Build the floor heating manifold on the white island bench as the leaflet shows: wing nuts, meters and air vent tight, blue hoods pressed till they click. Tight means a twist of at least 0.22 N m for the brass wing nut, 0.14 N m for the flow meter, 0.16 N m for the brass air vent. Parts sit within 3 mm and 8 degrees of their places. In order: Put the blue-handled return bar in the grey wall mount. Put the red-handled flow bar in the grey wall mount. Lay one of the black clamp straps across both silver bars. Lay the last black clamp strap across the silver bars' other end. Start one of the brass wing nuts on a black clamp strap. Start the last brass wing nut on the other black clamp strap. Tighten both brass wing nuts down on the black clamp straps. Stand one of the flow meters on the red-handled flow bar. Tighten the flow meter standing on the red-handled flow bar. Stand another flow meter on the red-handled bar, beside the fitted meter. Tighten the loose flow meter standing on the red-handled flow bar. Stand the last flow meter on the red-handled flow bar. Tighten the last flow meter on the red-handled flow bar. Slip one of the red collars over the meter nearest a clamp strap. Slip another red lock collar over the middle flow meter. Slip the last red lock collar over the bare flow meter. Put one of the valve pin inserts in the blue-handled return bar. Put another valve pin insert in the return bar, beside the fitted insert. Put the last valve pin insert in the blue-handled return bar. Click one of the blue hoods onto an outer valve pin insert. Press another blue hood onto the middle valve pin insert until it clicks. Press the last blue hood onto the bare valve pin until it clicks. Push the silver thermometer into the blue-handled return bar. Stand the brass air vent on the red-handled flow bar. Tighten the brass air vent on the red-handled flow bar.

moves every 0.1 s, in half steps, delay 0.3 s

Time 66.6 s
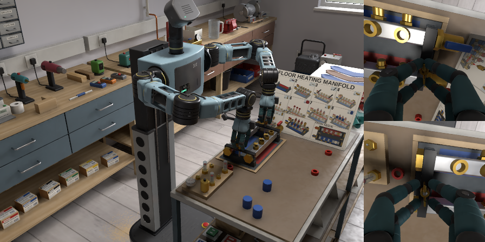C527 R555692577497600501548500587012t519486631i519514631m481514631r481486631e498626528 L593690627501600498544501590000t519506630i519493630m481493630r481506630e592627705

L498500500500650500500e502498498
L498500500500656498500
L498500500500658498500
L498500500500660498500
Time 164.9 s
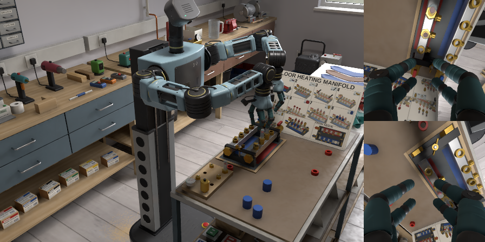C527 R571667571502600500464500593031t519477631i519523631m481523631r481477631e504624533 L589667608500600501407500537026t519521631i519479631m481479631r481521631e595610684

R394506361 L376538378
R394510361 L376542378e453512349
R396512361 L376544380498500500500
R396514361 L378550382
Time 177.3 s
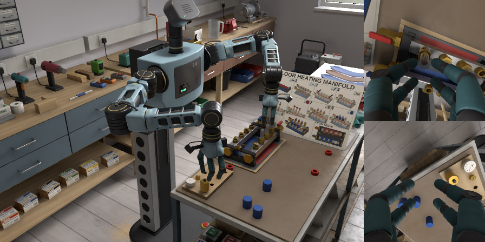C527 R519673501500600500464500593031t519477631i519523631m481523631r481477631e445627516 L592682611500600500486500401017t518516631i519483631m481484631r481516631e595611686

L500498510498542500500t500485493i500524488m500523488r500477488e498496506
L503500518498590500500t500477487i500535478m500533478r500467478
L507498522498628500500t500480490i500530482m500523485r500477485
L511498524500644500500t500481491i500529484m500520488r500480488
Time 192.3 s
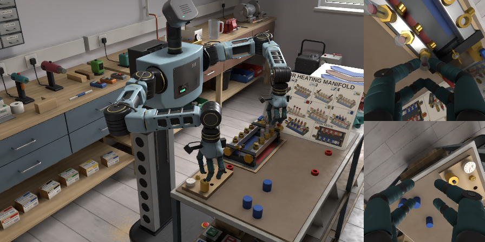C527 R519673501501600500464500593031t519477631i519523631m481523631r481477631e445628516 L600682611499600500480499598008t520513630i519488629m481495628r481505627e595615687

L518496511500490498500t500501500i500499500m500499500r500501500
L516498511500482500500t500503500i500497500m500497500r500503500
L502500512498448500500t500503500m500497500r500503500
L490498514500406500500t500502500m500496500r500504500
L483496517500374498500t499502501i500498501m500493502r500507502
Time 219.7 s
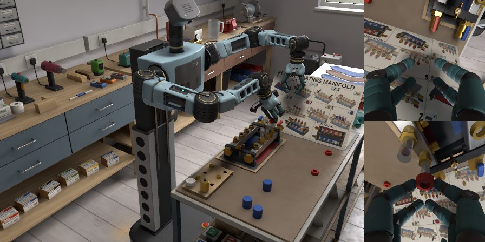C527 R600677611546587521460499592023t519482631i519521632m481508628r481492628e517634550 L625659645500600500407500537031t519523631i519476631m481477631r481523631e587612711

R496544500i501492498
R496552498i501492498
R496546498t500502499i500496499
Rt500500499i500499500m500499500r500501500
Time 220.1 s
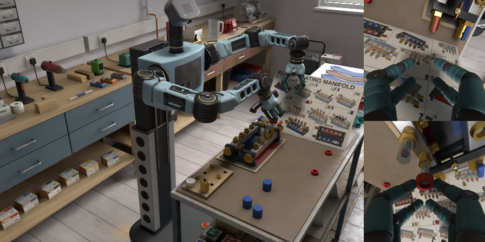C527 R600679612546587521460499592023t519482631i519521632m481510629r481490629e517636550 L625659645500600500407500537031t519523631i519476631m481477631r481523631e587612711

Rt500498500i500502500m500502500r500499500
Rt500496500i500504500m500504500r500496500
Rt500492501i500507499m500512501r500489501
Rm500512501r500488501
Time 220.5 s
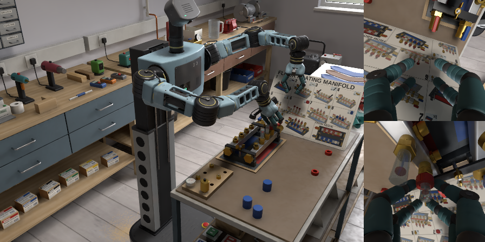C527 R600686611546587521460499592025t519481630i519522632m481511629r481489629e516639550 L626659645500600500407500537031t519523631i519476631m481477631r481523631e587612711

Rt500496501i500502500m500511502r500489502
Rt500499500m500507501r500493501
Ri500499500r500495501
hold
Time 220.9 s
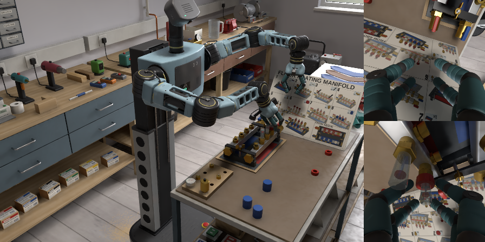C527 R599686611546587521460499592038t519474631i519528631m481521630r481480630e516639550 L625659645500600500407500537031t519523631i519476631m481477631r481523631e587612711

hold
R485470482498500502500 L497506482498478498500t500506500i500495500m500494500r500506500
R469442461496500506500 L499514462494452496500
R446426426492500512500m500501500 L500524434488416494500
R423426394493500518500 L501532412482390493500
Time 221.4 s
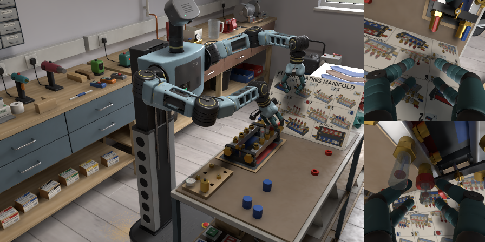C527 R599686611546587521460499592037t519474631i519527631m481526631r481474631e516638550 L625659645500600500407500536031t519523631i519476631m481477631r481523631e587612711

R408438371491500524500 L501536400478374495500
R398450361489500526500 L503540394474366497500e520496447
R395462357489500526500 L503540392470362499500e518496447
R393470355487500528500 L503542394466362503500e518496441
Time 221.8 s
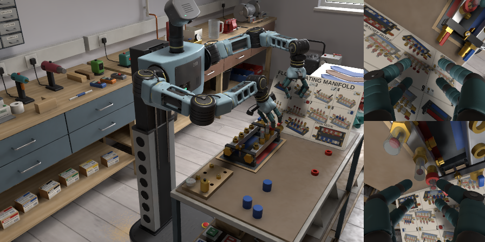C527 R591676600540590518460500592037t519474631i519527631m481526631r481474631e509633539 L626663635504600495400503493042t519529631i519472631m481471631r481529631e590612706

R393476353487500528500 L503540394464362505500
R391482353487500528500 L503542392460364509500
R391488353489500528500 L503540392458364513500
R391492351489500528500 L503542390454366515500
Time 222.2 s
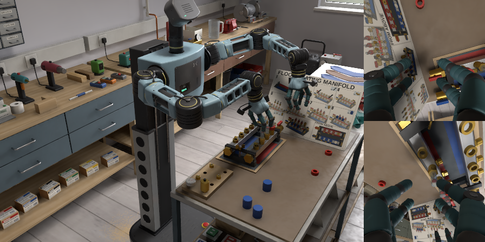C527 R575670577528595512460500592037t519473631i519527631m481526631r481474631e495629526 L627670618511598485432497427042t519529631i519471631m481471631r481529631e593612696

R391500351489500528500 L503542390453366520500
R395508357489500528500 L503542392451368522500
R408520379489500524500 L503542392447370526500e506522422
R427528404491500520500 L503542392445372530500e501524420
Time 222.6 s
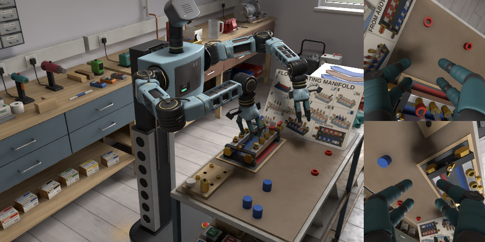C527 R558668554514599506460500592037t519473631i519527631m481526631r481474631e480627519 L628677601519595476500475403042t519529631i519471631m481471631r481529631e595614685

R454524441 L505542392441374534500
R475514471 L505542394439376536500
R490506490 L505542394437378538500
L505542394435380542500
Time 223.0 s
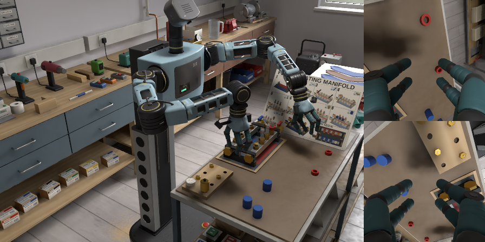C527 R544671535503600501460500592037t519473631i519527631m481526631r481474631e469627516 L629684583527590467565457437042t519529631i519471631m481471631r481529631e596617673

L503540394433384544500
L503538400433392544500
L501534416443408538500
L502526434453428532500
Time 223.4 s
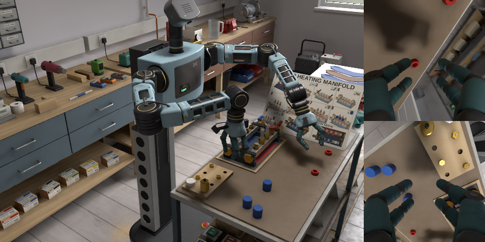C527 R542673533500600500460500592037t519473631i519527631m481526631r481474631e468627516 L631691566533584458594466506042t519529631i519471631m481471631r481529631e594625660

L501516460469456519500
L501508482482476511500
hold
L500498500
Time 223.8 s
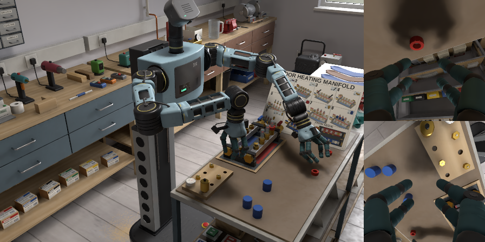C527 R542673532500600500460500592037t519473631i519527631m481526631r481474631e468627516 L631696552539578451582495557042t519529631i519471631m481471631r481529631e590632650

hold
hold
hold
L498498504
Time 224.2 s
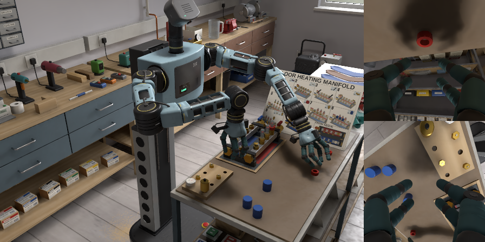C527 R542673533500600500460500592037t519473631i519527631m481526631r481474631e468627516 L631696550540577450578500562042t519529631i519471631m481471631r481529631e590633650

R500498504
hold
hold
R500498504
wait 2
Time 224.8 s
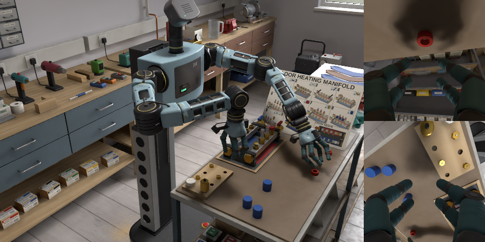C527 R542673533500600500460500592037t519473631i519527631m481526631r481474631e468627516 L631696550540577450578500562042t519529631i519471631m481471631r481529631e590633650

L498522506
L498544506500502498500e492518490
L496560506
L496558504
L498542504
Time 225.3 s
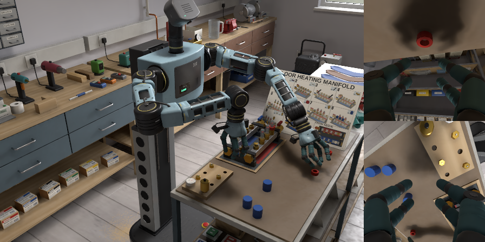C527 R543673533500600500460500592037t519473631i519527631m481526631r481474631e468627516 L631699551540577450578500562042t519529631i519471631m481471631r481529631e589634649

L498526504
hold
hold
hold
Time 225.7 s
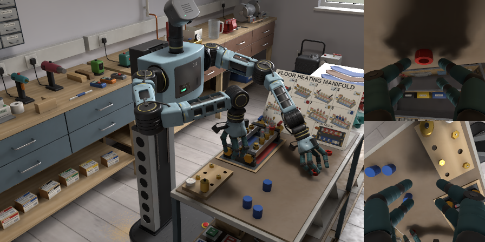C527 R543673533500600500460500592037t519473631i519527631m481526631r481474631e468627516 L631707551540577450579499561042t519529631i519471631m481471631r481529631e588638648

Lt500495500i500505500m500506500r500494500
Lt500489500i500511500m500512500r500488500
Lt500489500i500511500
Lt500494498i500511497m500511497r500489497
Lt500484494i500525490m500525489r500475489
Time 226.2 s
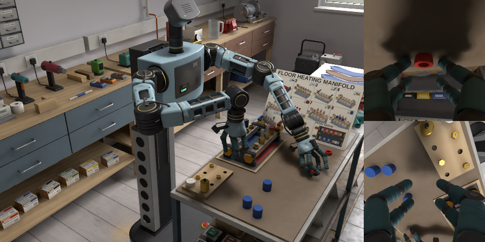C527 R543673533500600500460500592037t519473631i519527631m481526631r481474631e468627516 L631708551540577450579499561038t519527631i519473631m481473631r481527631e588638648

Lt500483493i500527488m500525488r500474488
Lt500489497i500516495m500511496r500488496
Lt500489497i500517494r500496499
Lt500490497i500516494m500503499r500497499
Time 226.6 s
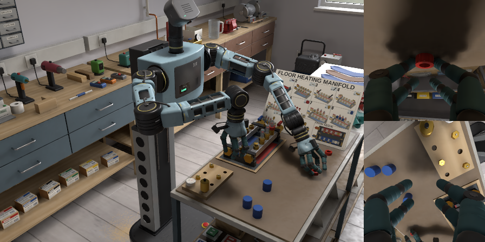C527 R543673533500600500460500592037t519473631i519527631m481526631r481474631e468627516 L631708551540577450579499561021t519519630i519482630m481492627r481508627e588638648

Lt500491497i500516494m500502499r500498499
Lt500492498i500514495m500501500r500499500
hold
Lt500493498i500513496m500500501r500500499
Li500512496r500501500
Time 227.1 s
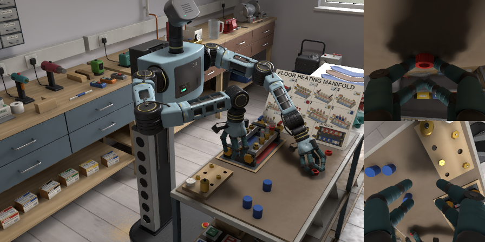C527 R543673533500600500460500592037t519473631i519527631m481526631r481474631e468627516 L631708551540577450579499561022t519519630i519481630m481493627r481506627e588638648

Lt500493498m500499500
L490488510502504500500t500494498i500511497r500501501
L479472525506516502500m500499500
L461448545510532504500
L442424568516548505500t500493498i500512496m500501500r500499500
L427408586518564507500t500491497i500515494m500503498r500496498
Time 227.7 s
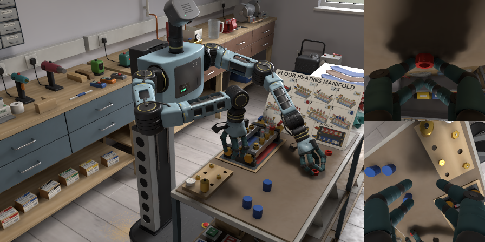C527 R543673533500600500460500592037t519473631i519527631m481526631r481474631e468627516 L631707551539577450579499561022t519519630i519481631m481492627r481508627e589637649

L413400597516574509500t500490496i500517493m500506497r500494497
L407400603512582510500t500488496i500519492m500507497r500493496
L403402605508586510500t500487495i500521491m500508496r500492496
L401408609502590508500t500485494i500525489m500511494r500489494
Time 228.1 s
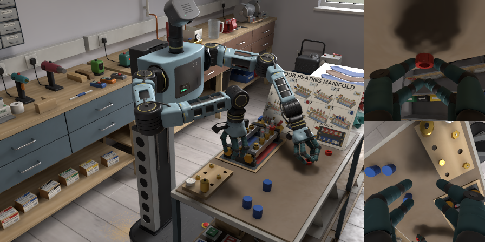C527 R543673533500600500460500592037t519473631i519527631m481526631r481474631e468627516 L622696561525582448592497539022t519519630i519481631m481493627r481507627e595628665

Re502500500 L399414611496592508500e494488612
L399426609488590508500e487500604
L403438605482588511500i500525488r500489494e483506599
L413462593480576511500
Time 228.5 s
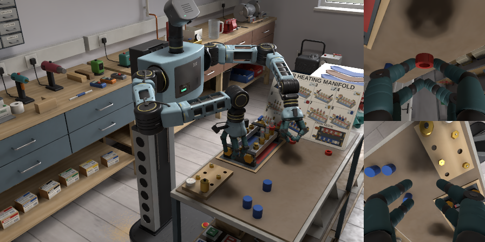C527 R543673533500600500460500592037t519473631i519527631m481526631r481474631e468627516 L607681578498584447600499495021t519518630i519481631m481494626r481506626e596624685

L432486574482560509500
L454502551486542506500
L473506529t500484494i500526488m500512494r500488494
hold
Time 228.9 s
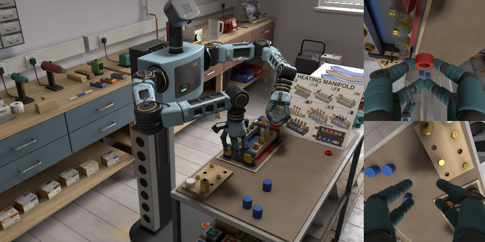C527 R543673533500600500460500592037t519473631i519527631m481526631r481474631e468627516 L592672594470579447588501452021t519518630i519481630m481494626r481506626e593625700

R498500500 Lt500490497i500519492m500505498r500495498
L496500502t500495499i500512496m500498501r500502501
hold
Li500511497m500498501
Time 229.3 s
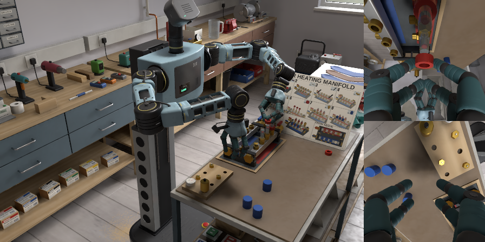C527 R543673533500600500460500592037t519473631i519527631m481526631r481474631e468627516 L587673599462576448580500440021t519518630i519481630m481494626r481505626e593627702

Lr500501500
L498500500
hold
hold
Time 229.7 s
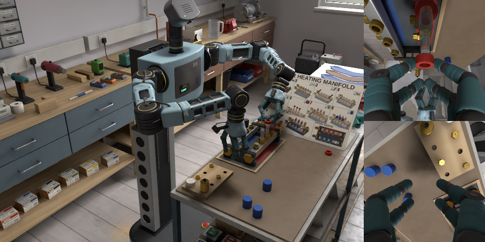C527 R543673533500600500460500592037t519473631i519527631m481526631r481474631e468627516 L587673599461576448580500440022t519520630i519481631m481492627r481507627e593627702

L498508500m500499500r500501500
L500514500i500510496
L500516500
Li500511496
hold
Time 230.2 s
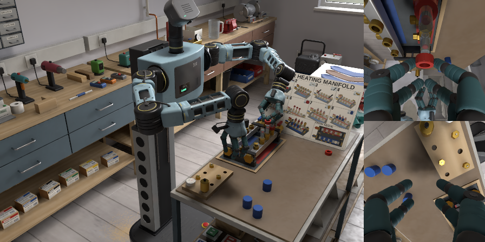C527 R543673533500600500460500592037t519473631i519527631m481526631r481474631e468627516 L587674599461576448580500440022t519519630i519481631m481491628r481508627e593627702

L498502502t500493498i500512496m500501500r500499500
hold
L496502502
L498502500
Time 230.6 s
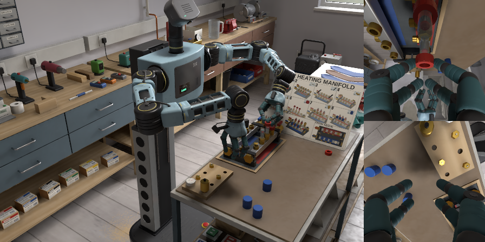C527 R543673533500600500460500592037t519473631i519527631m481526631r481474631e468627516 L587676598461576448580500440022t519519630i519481631m481491628r481509627e593628702

hold
L498502500
L498502500
L498502502
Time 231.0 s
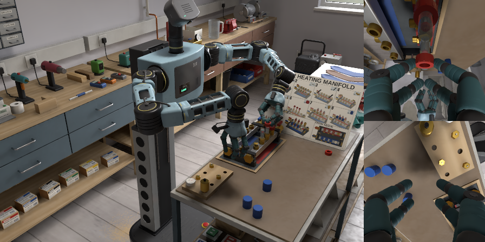C527 R543673533500600500460500592037t519473631i519527631m481526631r481474631e468627516 L587676598461576448580500440022t519519630i519481631m481492627r481508627e593628702

hold
hold
hold
L498520500
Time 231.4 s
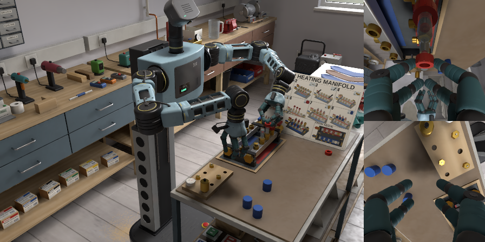C527 R543673533500600500460500592037t519473631i519527631m481526631r481474631e468627516 L587677598461576448580500440022t519519630i519481631m481492627r481508627e593628702

L498538500
L498554500
L498552502t500495499i500508497
L498538502t500498500i500503499
Lt500501500i500499500m500499500r500501500
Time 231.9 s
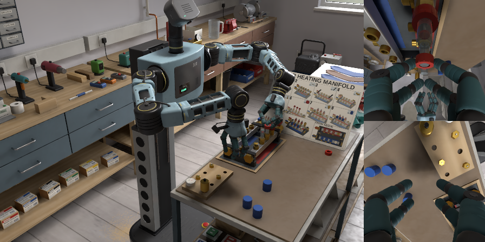C527 R543673533500600500460500592037t519473631i519527631m481526631r481474631e468627516 L587681598461576448580500440022t519519630i519481631m481492627r481508627e593630701

Lt500503500i500497500m500497500r500503500
Lt500505500i500495500m500494501r500506501
Lt500508500i500493500m500487502r500513502
Lt500504500i500495500m500486503r500514503
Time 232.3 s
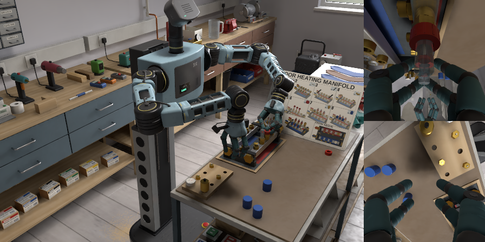C527 R543673533500600500460500592037t519473631i519527631m481526631r481474631e468627516 L587686598461576448580500440026t519521631i519479631m481491628r481509627e593631701

Lm500488502r500512502
Lm500492502r500508502
hold
Lr500503501
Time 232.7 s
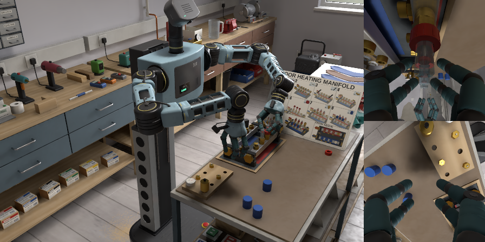C527 R543673533500600500460500592037t519473631i519527631m481526631r481474631e468627516 L587686598461576448580500440037t519527631i519474631m481478630r481522630e593631701

hold
Lm500499500
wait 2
L498464500t500502500i500498500m500497500r500503500
L504432500504496500500
L534412495514478500500i500498500
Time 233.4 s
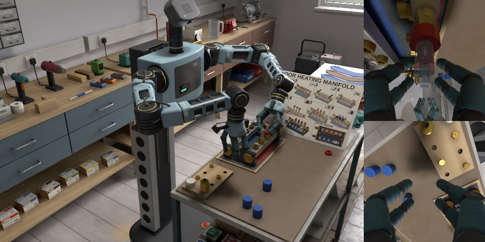C527 R543673533500600500460500592037t519473631i519527631m481526631r481474631e468627516 L587686598461576448580500440037t519527631i519473631m481474631r481526631e593631701

L572418490524458499500
Re502498500 L608448483532434499500e513456460
L631480478536420499500
L643512477534410497500
